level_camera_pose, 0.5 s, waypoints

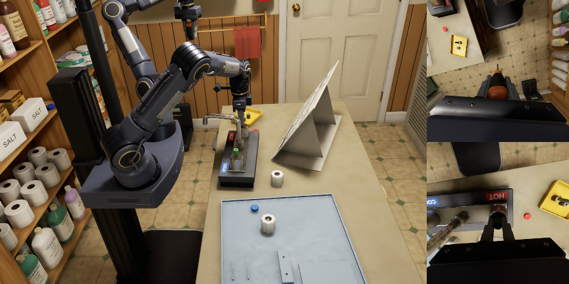R 41 736 1201, 0 100 0, 16 0 99, 17. L -148 486 1565, 0 100 -1, -90 1 43, 29. Base. Camera 867, -6 57 82, 100 10 0
R510684550500600500516500599017 L463622641500600499410501543029 B500500500

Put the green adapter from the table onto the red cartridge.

R510684550501600500516500599062 L463622641500600499410501543000
